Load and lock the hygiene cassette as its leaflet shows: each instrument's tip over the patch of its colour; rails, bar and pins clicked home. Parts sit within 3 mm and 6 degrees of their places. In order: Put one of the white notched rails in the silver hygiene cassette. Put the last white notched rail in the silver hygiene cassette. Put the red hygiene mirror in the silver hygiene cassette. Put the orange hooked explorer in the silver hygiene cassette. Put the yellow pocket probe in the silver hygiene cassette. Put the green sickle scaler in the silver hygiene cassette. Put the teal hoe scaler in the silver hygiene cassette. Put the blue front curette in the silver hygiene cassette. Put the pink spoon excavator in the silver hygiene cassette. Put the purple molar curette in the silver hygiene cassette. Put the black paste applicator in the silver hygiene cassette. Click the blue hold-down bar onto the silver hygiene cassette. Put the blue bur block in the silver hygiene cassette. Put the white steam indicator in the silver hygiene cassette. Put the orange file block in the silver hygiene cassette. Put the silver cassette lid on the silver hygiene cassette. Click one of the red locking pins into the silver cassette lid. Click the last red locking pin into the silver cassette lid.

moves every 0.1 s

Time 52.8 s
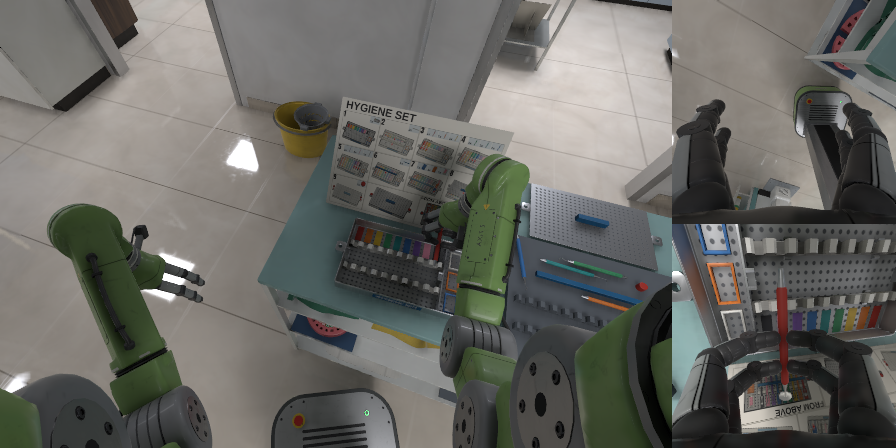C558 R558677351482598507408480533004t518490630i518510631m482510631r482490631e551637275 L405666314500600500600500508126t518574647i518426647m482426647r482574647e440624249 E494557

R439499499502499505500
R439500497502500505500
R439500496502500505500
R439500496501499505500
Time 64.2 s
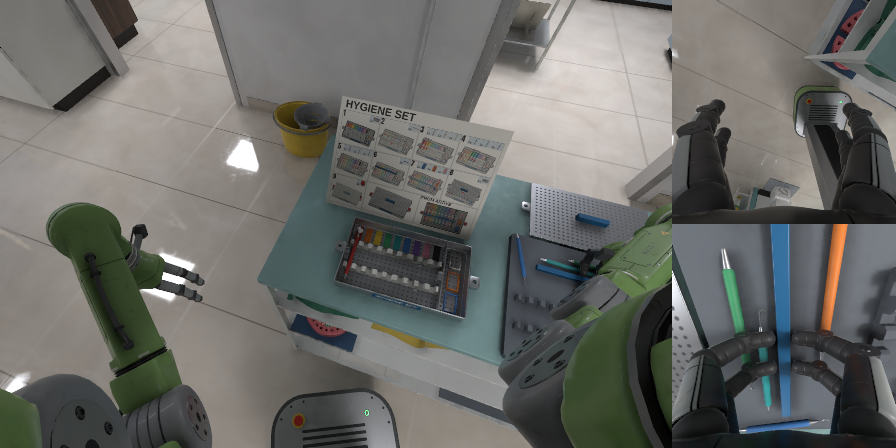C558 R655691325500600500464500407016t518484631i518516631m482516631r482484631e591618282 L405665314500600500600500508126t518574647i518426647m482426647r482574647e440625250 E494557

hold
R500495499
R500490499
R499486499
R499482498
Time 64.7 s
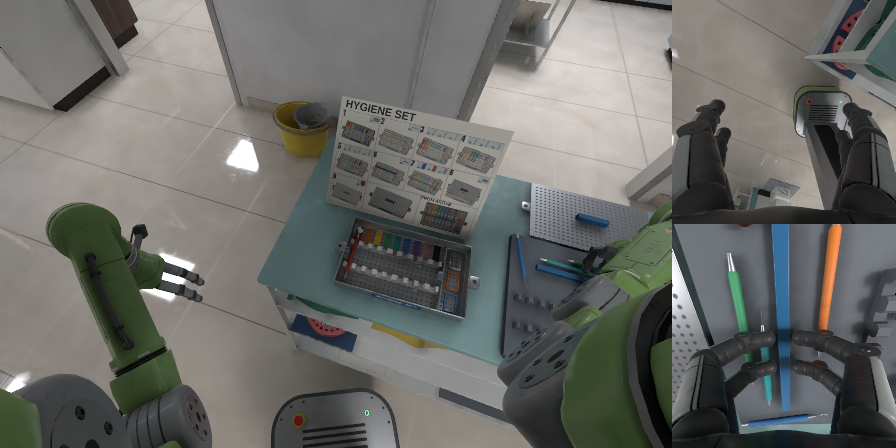C558 R655687325500600500464500407016t518484631i518516631m482516631r482484631e591618282 L405665314500600500600500508126t518574647i518426647m482426647r482574647e440625250 E494557

R500475493501499499500
R503471485503500499500t500501500i500499500m500499500r500501500
R505481473505500499500i500498500m500498500r500502500
R507495466505500499500
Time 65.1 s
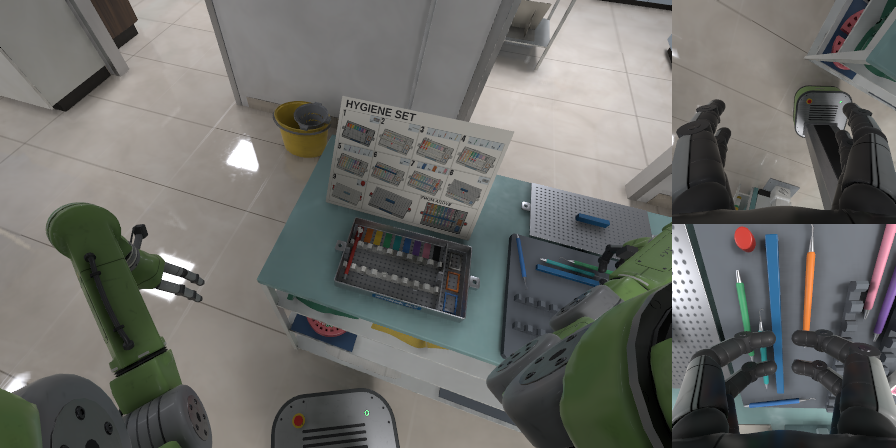C558 R656678320502600504465505407014t518485631i518515631m482515631r482484631e589619277 L405665314500600500600500508126t518574647i518426647m482426647r482574647e440625249 E494557

R506508471504500499500t500501500
R504513483
R501513494501500500500
R500509499
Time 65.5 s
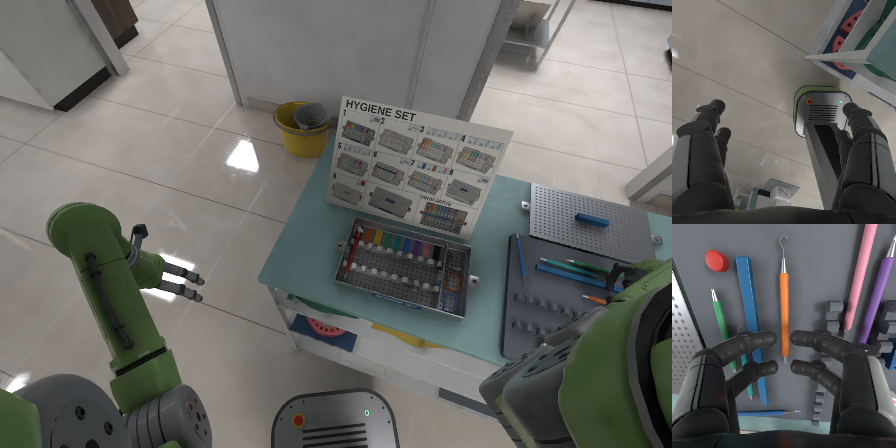C558 R658682312503600508465509407013t518486631i518514631m482514631r482485631e588622272 L405665315500600500600500508126t518574647i518426647m482426647r482574647e440625250 E494557

R499504499
R498502498
hold
hold
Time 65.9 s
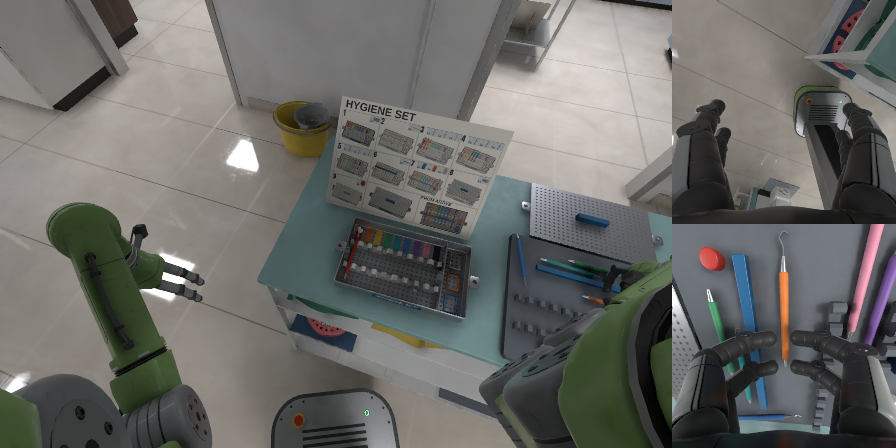C558 R658684312503600508465509407012t518486631i518514631m482514631r482485631e587623272 L405665314500600500600500508126t518574647i518426647m482426647r482574647e440625250 E494557

hold
hold
R496503501
R493508502500500499500
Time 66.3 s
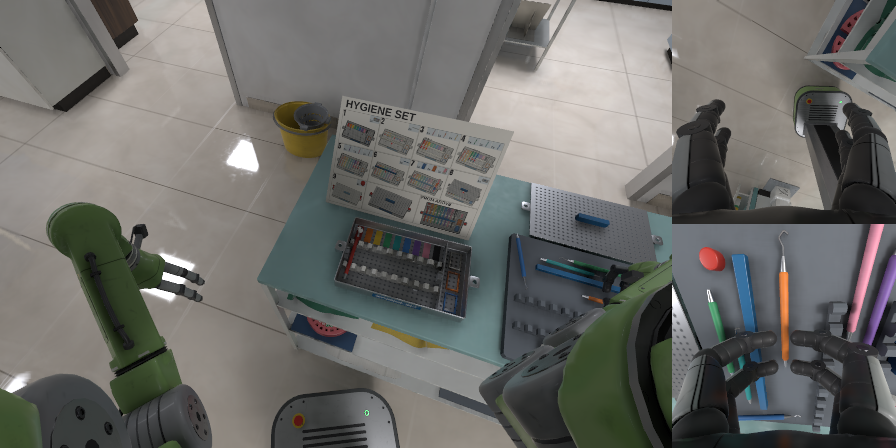C558 R658684312503600508465509407012t518486631i518514631m482514631r482485631e587623272 L405665314500600500600500508126t518574647i518426647m482426647r482574647e440625250 E494557

R492513501
R494515501
R496514500
R498510499
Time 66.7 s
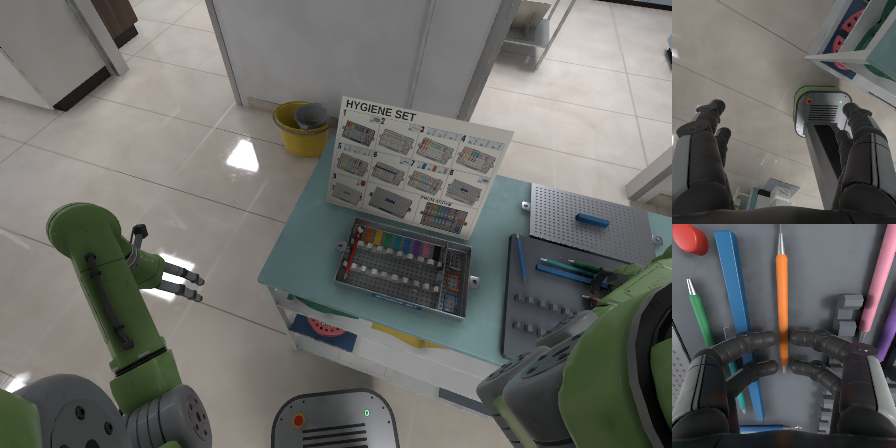C558 R656690313504600508465509407012t518486631i518514631m482514631r482485631e585625272 L405665314500600500600500508126t518574647i518426647m482426647r482574647e440625250 E494557

R499505499
hold
hold
Rt500502500i500497500m500497500r500503500
Rt500504500i500495500m500495500r500506500
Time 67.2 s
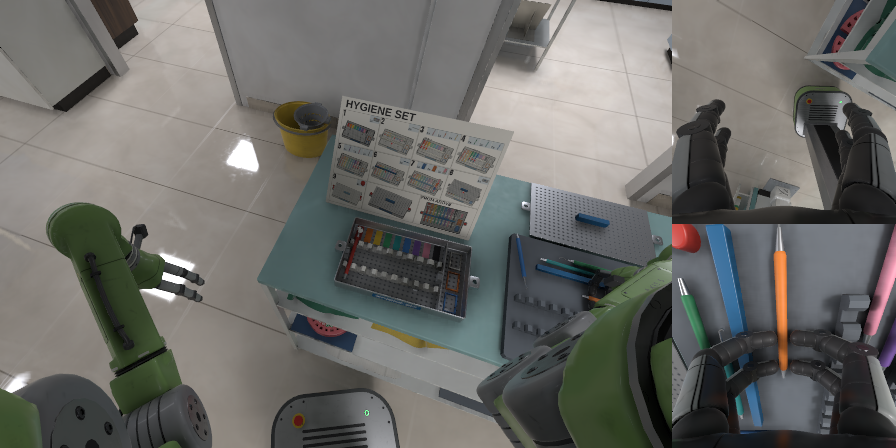C558 R655692313504600508465509407012t518486631i518514631m482514631r482486631e585626272 L405665314500600500600500508126t518574647i518426647m482426647r482574647e440625250 E494557

Rt500504500i500495500m500495500
Rt500504500i500495500m500495500r500506500
Rt500499500i500499499m500498499r500502499
Rt500501498i500496497m500495497r500505497
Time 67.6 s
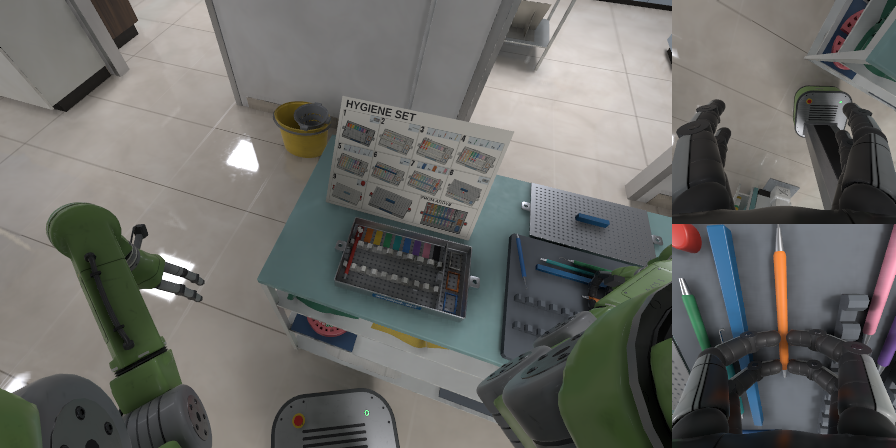C558 R656692313504600508465509407005t518490631i518510632m482511632r482490632e585626272 L405665314500600500600500508126t518574647i518426647m482426647r482574647e440625250 E494557

Rt500502497i500494496m500494496r500506495
Rr500506496
Rt500503498m500494496r500507495
Ri500494497m500493496r500508496
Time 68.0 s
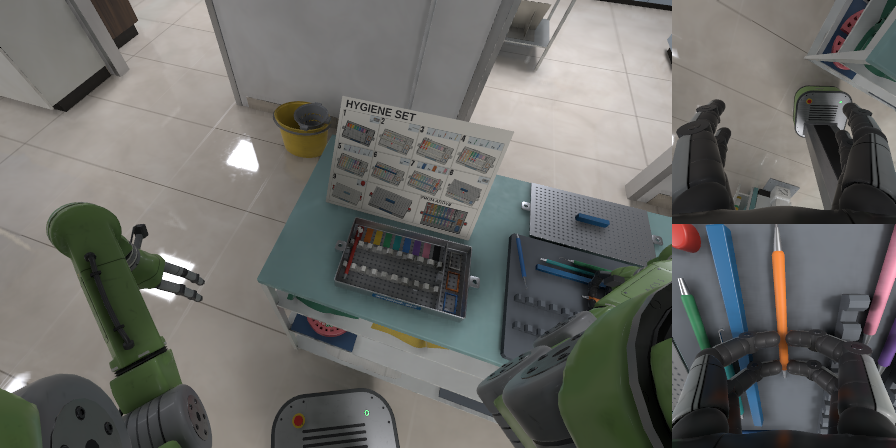C558 R656692313504600508465509407005t518489630i518510630m482510631r482490631e585626272 L405665314500600500600500508126t518574647i518426647m482426647r482574647e440625250 E494557

Rt500504498
R499498499
R499491499
R498481500t500503498
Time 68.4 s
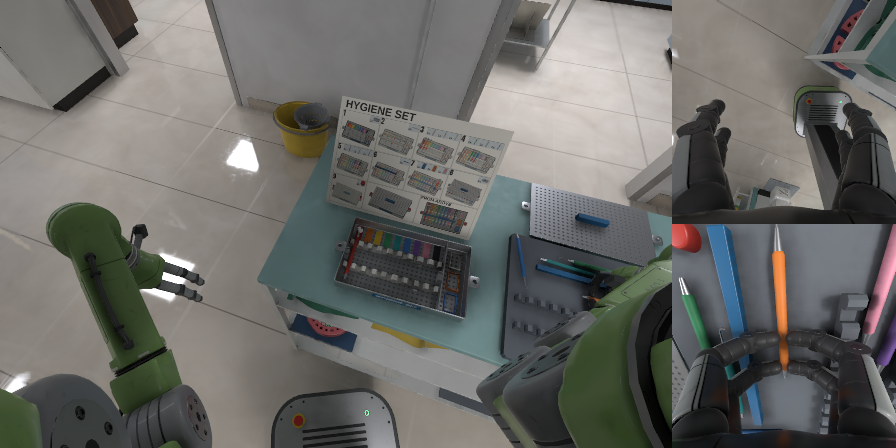C558 R655691313504600508465509407004t518489630i518510631m482510631r482490631e585626272 L405665314500600500600500508126t518574647i518426647m482426647r482574647e440625250 E494557

R493470503500498500500
R485464509500495500500
R470471519500490500500
R455483529500485500500
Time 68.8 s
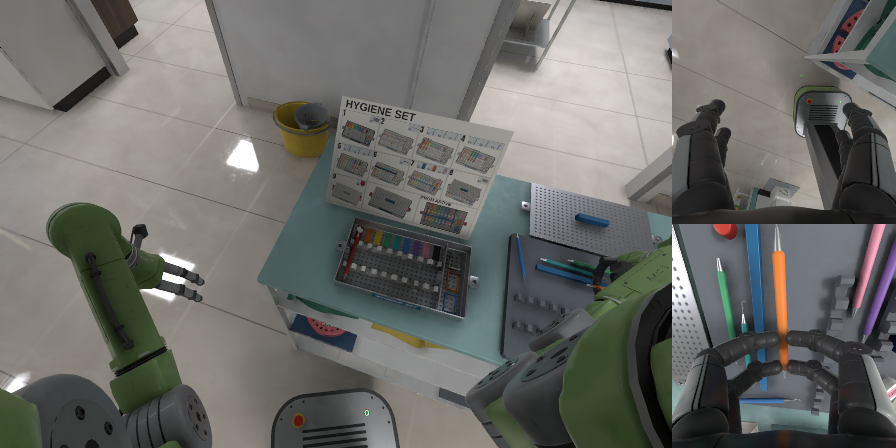C558 R649679318504600509472510405004t518489630i518510631m482510631r482490631e581624272 L405665314500600500600500508126t518574647i518426647m482426647r482574647e440625250 E494557

R447493534500483501500
R445497535501482501500
R443499532501481501500
R441500528501481501500
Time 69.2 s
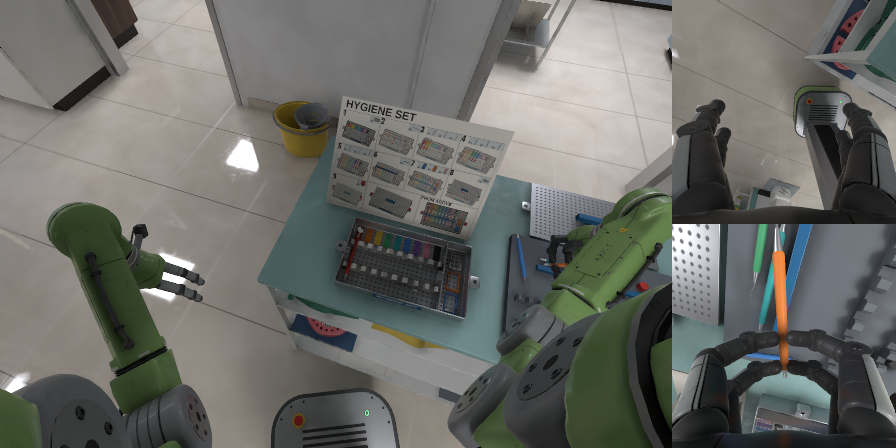C558 R630677331502599510493510401005t518489630i518510631m482510631r482490631e570626274 L405665314500600500600500508126t518574647i518426647m482426647r482574647e440625250 E494557

R440500523501482501500
R438500520502482501500
R437500516502482501500
R436500513501481501500
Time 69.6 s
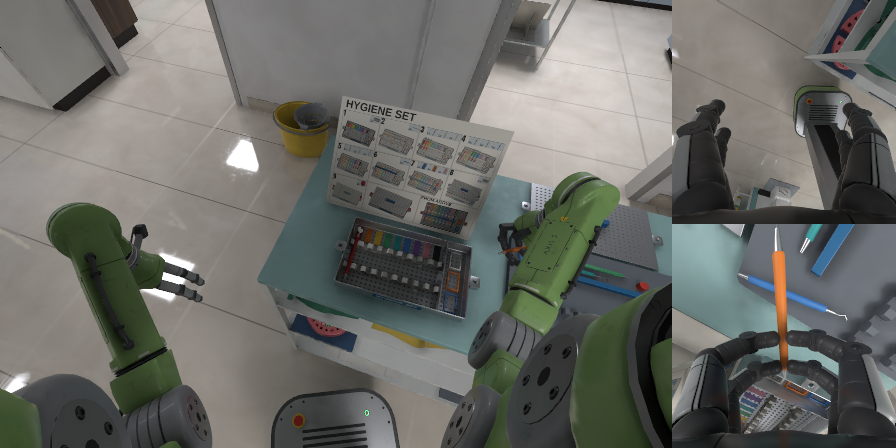C558 R602677342498599512523512403005t518489630i518510631m482510631r482490631e559629273 L405665314500600500600500508126t518574647i518426647m482426647r482574647e440625250 E494557

R436500510501481501500
R436500508501482501500
R436500506501482501500
R435499506501482502500i500493496m500492495r500508495
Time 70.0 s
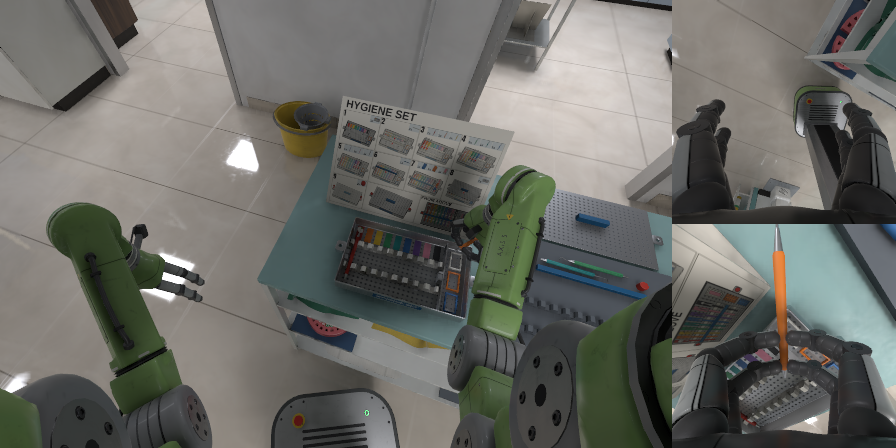C558 R575677346495599512548512413005t518489630i518510631m482510631r482490631e551631269 L405665314500600500600500508126t518574647i518426647m482426647r482574647e440625250 E494557

R436500505501482502500
R436500504501482502500
R435500502501482502500
R435500500500482502500
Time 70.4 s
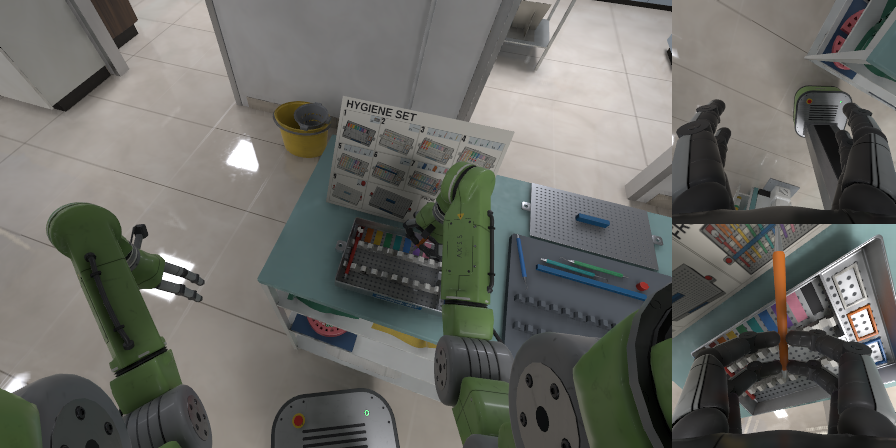C558 R548677349491599511568514428005t518489630i518510631m482510631r482490631e545631267 L405665314500600500600500508126t518574647i518426647m482426647r482574647e440625250 E494557

R436500497500482502500
R436500494501482502500
R436500491501482502500
R437500490500482502500
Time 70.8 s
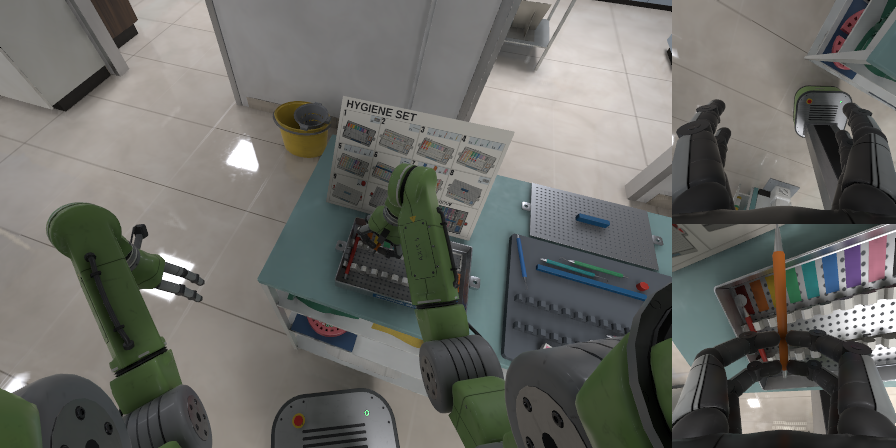C558 R521678348487599508584515448005t518489630i518510631m482510631r482490631e540632268 L405665314500600500600500508126t518574647i518426647m482426647r482574647e440625250 E494557

R443500489500484502500
R452500489501486502500
R465500491501490501500
R476499494500493501500
